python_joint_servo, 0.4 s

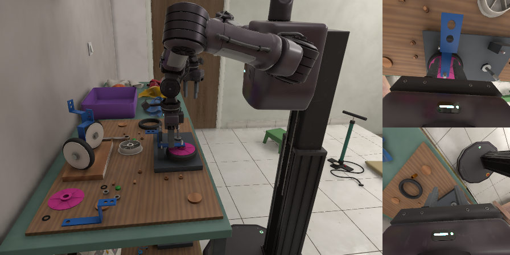R joints 130 69 -123 137 -83 12 92, 335 -262 184, 0 0 -100, -89 45 0, 41. L joints 107 21 -117 111 -65 7 5, 406 55 100, 0 0 -100, 12 -99 0, 34. Torso joints 765. Base. Camera 343 912 531, -1 -92 -40, -100 0 2
right.servo_j([2.264, 1.203, -2.151, 2.394, -1.450, 0.212, 1.598])
right.gripper.move(0.041)
left.servo_j([1.866, 0.361, -2.042, 1.936, -1.133, 0.128, 0.092])
left.gripper.move(0.034)
torso.move(0.765)
base.move(0.000, 0.000, 0.000)

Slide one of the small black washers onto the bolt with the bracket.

right.servo_j([2.265, 1.202, -2.150, 2.394, -1.451, 0.214, 1.599])
left.servo_j([2.012, 0.424, -2.000, 1.938, -1.202, 0.287, -0.040])
left.gripper.move(0.029)
